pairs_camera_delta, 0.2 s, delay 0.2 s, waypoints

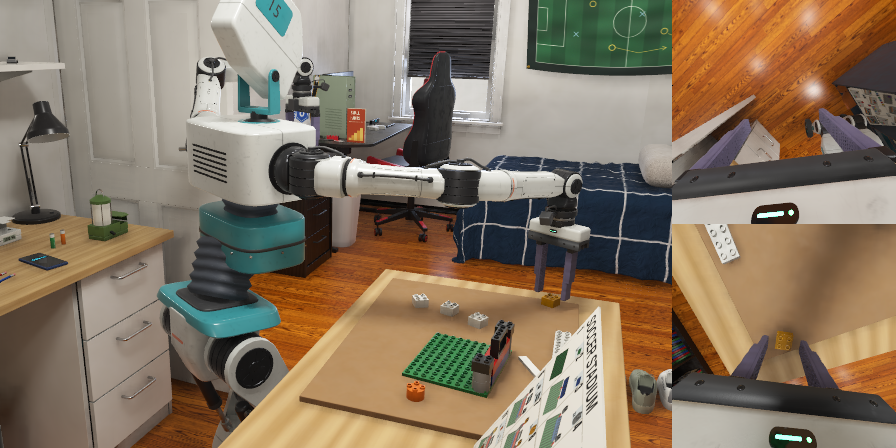R 511 157 1503, -1 96 28, -65 -22 73, 58. L -112 -257 2116, -1 96 28, 62 23 -75, 128. Base. Camera 610, 1 -96 -28

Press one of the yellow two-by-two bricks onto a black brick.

R: position x=+0 y=+15 z=+4 rotation rx=+0.0 ry=+0.5 rz=+0.1 grip=-10 | L: position x=+0 y=+0 z=+0 | base forward=+0 left=+0 turn_left=+0.0
